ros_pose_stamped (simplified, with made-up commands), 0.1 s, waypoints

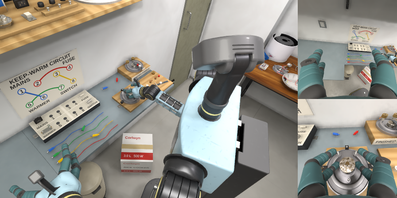R 481 -379 75, 77 -32 -56, -39 -92 0, 49, tips 19 -33 131, 19 33 131, -19 27 130, -19 -27 130. L 384 316 486, 81 -37 -46, -35 -93 12, 112, tips 19 66 131, 19 -66 131, -19 -66 131, -19 66 131. Base. Camera 124 412 976, 18 -64 -75, -93 -36 8
right_pose: {position: {x: 0.4810, y: -0.3794, z: 0.0748}, orientation: {x: 0.865, y: -0.175, z: 0.462, w: 0.092}}
right_gripper: {position: 0.0493}
right_thumb: {thumb_x: 0.0186, thumb_y: -0.0329, thumb_z: 0.1309}
right_index: {index_x: 0.0186, index_y: 0.0326, index_z: 0.1313}
right_middle: {middle_x: -0.0186, middle_y: 0.0269, middle_z: 0.1303}
right_ring: {ring_x: -0.0186, ring_y: -0.0273, ring_z: 0.1304}
left_pose: {position: {x: 0.3836, y: 0.3160, z: 0.4865}, orientation: {x: 0.846, y: -0.122, z: 0.498, w: 0.144}}
left_gripper: {position: 0.1117}
left_thumb: {thumb_x: 0.0186, thumb_y: 0.0661, thumb_z: 0.1310}
left_index: {index_x: 0.0186, index_y: -0.0662, index_z: 0.1310}
left_middle: {middle_x: -0.0186, middle_y: -0.0662, middle_z: 0.1310}
left_ring: {ring_x: -0.0186, ring_y: 0.0662, ring_z: 0.1310}
base: {forward: 0.0000, left: 0.0000, turn_left: 0.000}

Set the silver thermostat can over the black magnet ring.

right_pose: {position: {x: 0.4818, y: -0.3806, z: 0.0750}, orientation: {x: 0.867, y: -0.178, z: 0.456, w: 0.094}}
right_thumb: {thumb_x: 0.0186, thumb_y: -0.0331, thumb_z: 0.1309}
right_index: {index_x: 0.0186, index_y: 0.0331, index_z: 0.1309}
right_middle: {middle_x: -0.0186, middle_y: 0.0226, middle_z: 0.1293}
right_ring: {ring_x: -0.0186, ring_y: -0.0225, ring_z: 0.1294}
left_pose: {position: {x: 0.3837, y: 0.3159, z: 0.4865}, orientation: {x: 0.846, y: -0.123, z: 0.499, w: 0.144}}
base: {forward: -0.0004, left: -0.0001, turn_left: 0.000}
